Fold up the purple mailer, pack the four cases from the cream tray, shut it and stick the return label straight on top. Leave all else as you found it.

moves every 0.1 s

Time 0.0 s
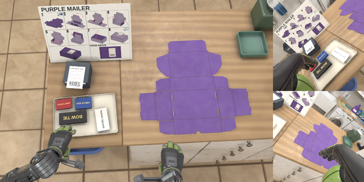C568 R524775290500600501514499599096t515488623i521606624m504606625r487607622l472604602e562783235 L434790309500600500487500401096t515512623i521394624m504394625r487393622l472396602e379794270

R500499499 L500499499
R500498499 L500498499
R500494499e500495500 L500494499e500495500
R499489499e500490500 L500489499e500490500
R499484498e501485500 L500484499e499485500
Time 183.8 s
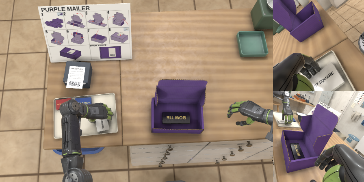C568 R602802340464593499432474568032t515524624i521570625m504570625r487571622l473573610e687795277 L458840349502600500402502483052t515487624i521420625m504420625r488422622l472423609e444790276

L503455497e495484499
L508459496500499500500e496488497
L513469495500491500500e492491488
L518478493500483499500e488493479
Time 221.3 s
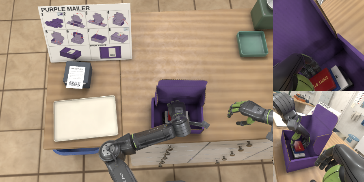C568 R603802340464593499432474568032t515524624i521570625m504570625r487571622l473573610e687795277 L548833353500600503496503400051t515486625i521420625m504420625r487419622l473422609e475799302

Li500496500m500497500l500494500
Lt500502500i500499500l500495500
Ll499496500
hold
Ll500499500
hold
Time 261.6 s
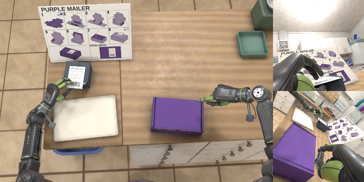C568 R584814362475597507407474526000t533578594i529610621m505540564r490538559l478537555e625773281 L423827388570541559495585447017t515468623i524435625m506435624r490460564l479461558e393811276

Lt500503501i500500501m500500501r500500501l500500501
Lm500498501r500500502l500500502
Li500499501
Lr500500501l500500501
Lt500501500
Lt500494500i500506500m500505500
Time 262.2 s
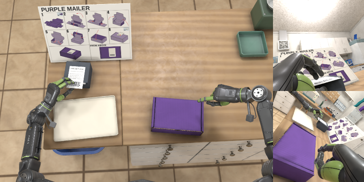C568 R584814362475597507407474526000t533578594i529610621m505540564r490538559l478537555e625773281 L423827388569541559495584447023t515472625i524435626m506434625r490460566l479461559e393812277

hold
Li500506500m500505500
Lt500495500i500506500m500505500
Lt500495500i500506500m500505500
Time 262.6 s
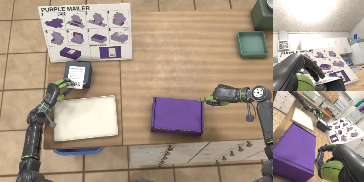C568 R584814362475597507407474526000t533578594i529610621m505540564r490538559l478537555e625773281 L423827388569541559495584447010t515466625i524442626m506440625r490460566l479461559e393812277

Lt500495500i500506500m500505500
Lt500495500i500506500m500505500
L501499499t500494499m500500499
Lt500496498i499503498m500503498
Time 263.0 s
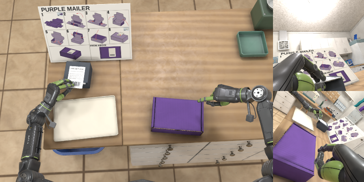C568 R584814362475597507407474526000t533578594i529610621m505540564r490538559l478537555e625773281 L423827388569541559495585447001t516461625i524448626m506442626r490460566l479461559e393812276

Lt500493497i499504498m500505497r500500498l500499498
Lr500500497l501500497
hold
L501499499r500500497l501499498
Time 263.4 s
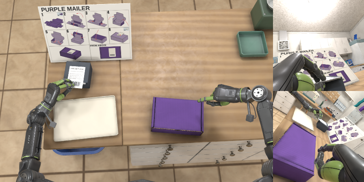C568 R584814362475597507407474526000t533578594i529610621m505540564r490538559l478537555e625773281 L423827388569541559495585447000t516460624i524448626m507443625r490460563l479461557e394812277

L501499500r500500497l500500498
Ll500500498
Lr500500497l500500498
hold
hold
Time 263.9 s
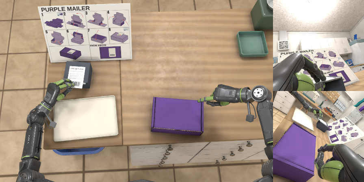C568 R584814362475597507407474526000t533578594i529610621m505540564r490538559l478537555e625773281 L423827388570541559495585447000t516460624i524448625m507443625r490460559l479460553e394812277

L501500500r500499499l500499498
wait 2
L501493500r499499499
L501486499
L500479497t500496499i499503499m499502500r499499499
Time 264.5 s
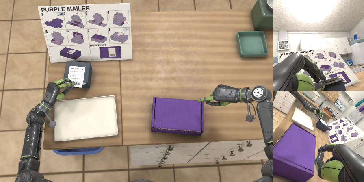C568 R584814362475597507407474526000t533578594i529610621m505540564r490538559l478537555e625773281 L423825388569541559495584447000t515459624i524448625m507446624r490459558l478459552e393810277

L499475495t501497499m500499501r500499500l500500501
L500471493i499502499r500500501
L501468491
L504461490i499501499m500501499r500500501l501500501
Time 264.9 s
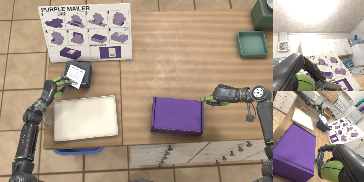C568 R584814362475597507407474526000t533578594i529610621m505540564r490538559l478537555e625773281 L423814386569541559495584447000t515459623i524449625m507445625r490458559l478459553e388804273

L508458489
L508471492
L504489496
hold
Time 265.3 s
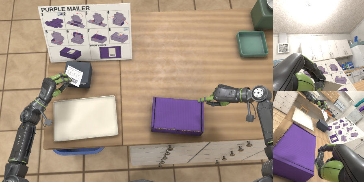C568 R584814362475597507407474526000t533578594i529610621m505540564r490538559l478537555e625773281 L425802383569542559495584447000t515458623i523449625m507445625r490458559l479459554e384797270

hold
hold
hold
hold
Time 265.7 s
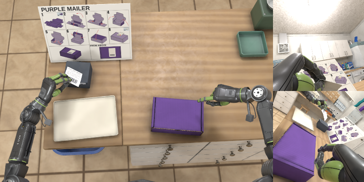C568 R584814362475597507407474526000t533578594i529610621m505540564r490538559l478537555e625773281 L425802384569541559495584447000t515458623i523449625m507445625r490458559l479459554e384798270

hold
L500499498e503507500
Le506514499
Le507517499
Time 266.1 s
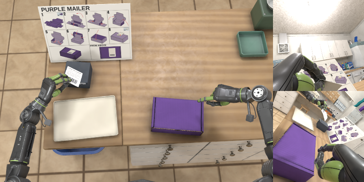C568 R584814362475597507407474526000t533578594i529610621m505540564r490538559l478537555e625773281 L425803383569541559495585447000t515458623i523449625m507445625r490458559l479459554e386800269

Le508518500
Le509518501
Le511519502
L502499498e511519502
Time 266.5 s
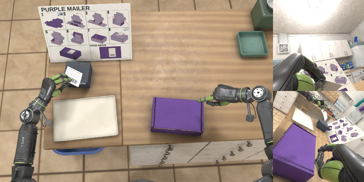C568 R584814362475597507407474526000t533578594i529610621m505540564r490538559l478537555e625773281 L425802383570541559495585447000t515458623i523449625m507445625r490458559l479459554e389808269

L514497495500499499500e509516497
L534495489499498497500e506512490
L548492485499497495500
L552492483499497495500
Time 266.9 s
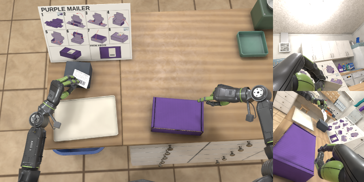C568 R584814362475597507407474526000t533578594i529610621m505540564r490538559l478537555e625773281 L437801380570539560500584446000t515458623i523449625m507445625r490458559l479459554e392814266

L552493483499497495500
L550494483499497495500
L550495483499498495500
L550495482499498496500
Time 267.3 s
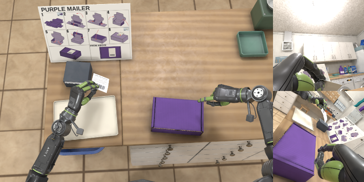C568 R584814362475597507407474526000t533578594i529610621m505540564r490538559l478537555e625773281 L459799373570535563508583444000t515458623i523449625m507445625r490458559l479459554e394817263

L550497481499498496500t501497499i500503499
L550499479499497496500r500500499l500500499e513514508
L549500479499497495500e517518510
L548499479499498495500e524522511
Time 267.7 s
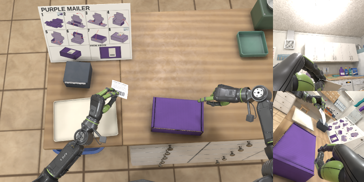C568 R584814362475597507407474526000t533578594i529610621m505540564r490538559l478537555e625773281 L480798364569531565517581443000t515458623i524449625m507445625r490458559l478459553e400824266

L549500479499498496500r500499499
L549500479499498496500
L549501478498498496500i499502499
L549501478498498496500e548528503
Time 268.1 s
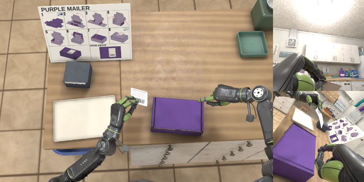C568 R584814362475597507407474526000t533578594i529610621m505540564r490538559l478537555e625773281 L501799355569529567524578442000t515458623i524449625m507445625r490457558l478459553e417836269

L548501479499498496500e553526498
L548501479499498496500t501498499r500501500e557523492
L548502481499498496500t501499500r500501501l500500501e556518491
L547503485499498496500e546510501
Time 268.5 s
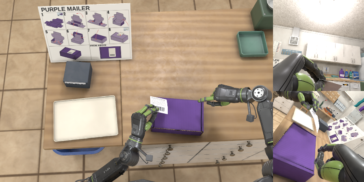C568 R584814362475596507407474526000t533578594i529610621m505540564r490538559l478537555e625773281 L522800347568526569530575442000t515458623i524449625m507445625r490458558l478459553e441846266

L544505491499498495500r500500501e535504512
L540507498499498495500t501498499e529500519
L537510503498498495500e527497521
L536511505498497495500t501499500i500501500l501500501e531497514
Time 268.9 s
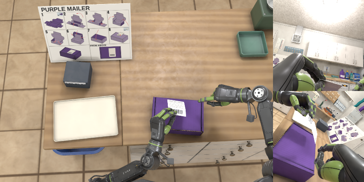C568 R584814362475596507407474526000t533578594i529610621m505540564r490538559l478537555e625773281 L541803345567522571538572442000t515459623i524449625m507445624r490458559l478459553e455847272

L527508503499498496500r500500501e526498505
L512503500t501498500
Lt500499500
hold
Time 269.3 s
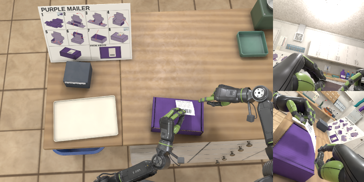C568 R584814362475596507407474526000t533578594i529610621m505540564r490538559l478537555e625773281 L548805346566521572542570442000t515459624i524449625m507445624r490458560l479459554e462847273

hold
Lt501498499
L499499500
L498499500i499502499
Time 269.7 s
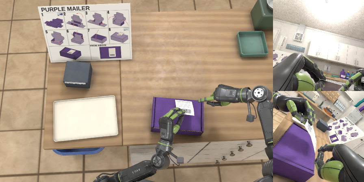C568 R584814362475596507407474526000t533578594i529610621m505540564r490538559l478537555e625773281 L548805346566521572541570442000t515459624i524449625m507445624r490458560l479459554e462847273

L497499500
Lm500501500
Lm500502500
hold
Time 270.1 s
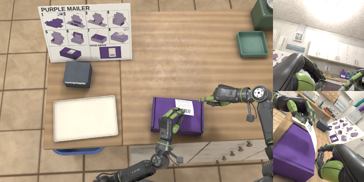C568 R584814362475596507407474526000t533578594i529610621m505540564r490538559l478537555e625773281 L547805346566521572541570442000t515459624i523449625m507446625r490458560l479459554e461847273

L499501499
L500508499501499499500
L500515499501498498500
L499516499502498498500
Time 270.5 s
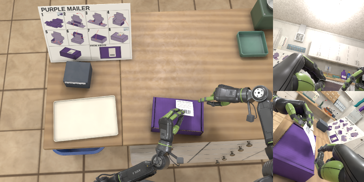C568 R584814362475596507407474526000t533578594i529610621m505540564r490538559l478537555e625773281 L548809346565519573543570443000t515459624i523449625m507446625r490458560l479459554e461847272

L499514498503499498500
L499512497504499499500
L499509497504499499500
L499504498
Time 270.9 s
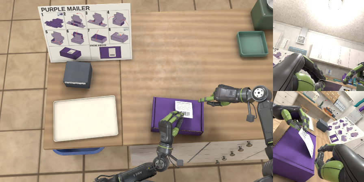C568 R584814362475596507407474526000t533578594i529610621m505540564r490538559l478537555e625773281 L548814346564514575546572447000t515459624i523449625m507446625r490458560l479459554e459847271

L499501499501501500500
L499499499
L499499499500500500500
R496499500500500499500
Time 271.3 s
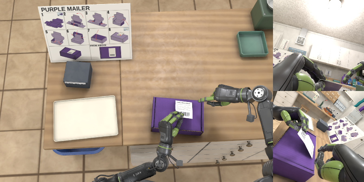C568 R584814362475596507407474526000t533578594i529610621m505540564r490538559l478537555e625773281 L548815346565514575545572448000t515459624i523449625m507446625r490458560l479459554e459847271

R484504504498499493500 L498499499500499500500
R471510508497497488500 L498500498501499500500
R467511508497497488500 L497500498501499500500
R471510506498499490500 L498500499501498500500
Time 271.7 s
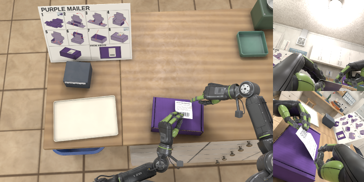C568 R575818365487599503404487524000t533578594i529610621m505540564r490538559l478537555e619771287 L547815345564513576546573449000t515459624i523449625m507446625r490458560l479459554e459847271

R476509502499500493500 L499500498
R481507500499500495500e491496507 L500500497501499500500
R488504499
hold
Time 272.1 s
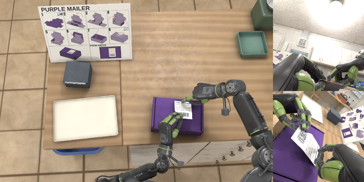C568 R568821366495600501403495524000t533578594i529610621m505540564r490538559l478537555e615770291 L547815345562512577547573451000t515459624i523449625m507446625r490458560l479459554e460847271

hold
Li500501500m499501499
hold
hold
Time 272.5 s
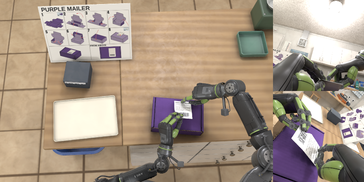C568 R567821366495600501403495524000t533578594i529610621m505540564r490538559l478537555e615770291 L547815345562512577547573451000t515459624i524449625m506447624r490458560l479459554e460847271

R498498499
Lt500498500
R498498499
hold
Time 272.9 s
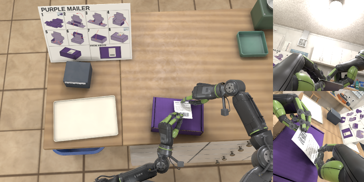C568 R567821365495600501403495524000t533578594i529610621m505540564r490538559l478537555e615770291 L547815345562512577547573451000t515459624i524449625m506447624r490458560l479459554e460847271

hold
Lt500497499
R498499498 Lm500501499
L499499500500501500500
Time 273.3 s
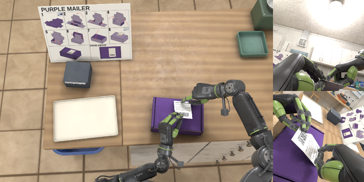C568 R567821365495600501403495524000t533578594i529610621m505540564r490538559l478537555e615770291 L547815345562512577547573451000t515459624i524449625m506447624r490458560l479459554e460847271

R499499498
R499500498
R499502498
R499503498 Li499502499
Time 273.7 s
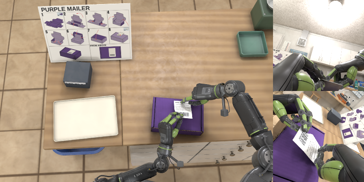C568 R567822365495600501403495524000t533578594i529610621m505540564r490538559l478537555e616770290 L547815345563512577546573450000t515459624i524449625m506447624r490458560l479459554e459847271

R499503499
R499503499
R498504499
R498504499
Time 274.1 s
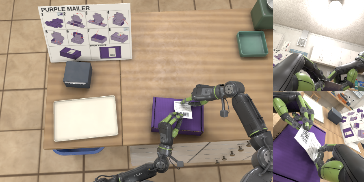C568 R567824365495600501403495524000t533578594i529610621m505540564r490538559l478537555e616771290 L547815345563512577546573450000t515459624i523449625m506447624r490458560l479459554e459847271

R499504499
R499504499
R499504499
R499504499
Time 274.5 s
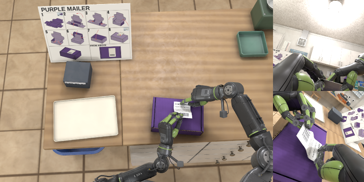C568 R567826365494600501403494524000t533578594i529611621m505540564r490538559l478537555e616773290 L547815345563512577546573450000t514459624i523448625m506447623r490458560l479459554e459847271

R499499499500500500500 L499499499
Ri500498500
hold
Lt502497499r500500499
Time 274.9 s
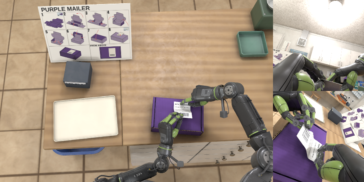C568 R567826365494600501403494524000t533578594i529610621m505540564r490538559l478537555e616773290 L547815345563512577546573450000t514459624i523448625m506447623r490458560l479459554e459847271

hold
Ri499498501 Ll500500499
Ri499497501
R499499499500500499500 Lt501499500i500501500l500501500
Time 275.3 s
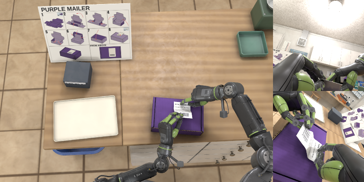C568 R567826365494600501403494524000t533578594i529610621m505540564r490538559l478537555e616773290 L547815345563512577546573450000t514459624i523448625m506447623r490458559l479459554e459847271

R499500499 Lt500501500i500499500m500499500l500500501
Ri499497501 Lt500503500i500497500m500497500
Lt500505500i500495500m500495500
Lt501508500i500490500m500493501r500500502l500500502
